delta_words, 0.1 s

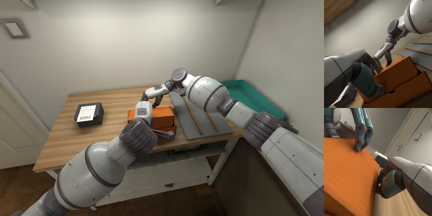R -79 550 598, -33 93 -13, -93 -35 -11, 0, tips 21 50 153, 30 64 154, 6 63 154. L -70 475 453, -5 89 46, 11 46 -88, 41, tips 21 -26 153, 30 -88 155, 6 -89 154. Base. Head -11 42. Camera 596, 0 67 74, 100 0 0

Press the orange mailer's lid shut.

R right 0 tipaway 0t501502500i500498499m500500500 L down 6 near 3 tipnear 8 tipright 1 open 2t500501499i500499500m500499500 B500500500 E499500
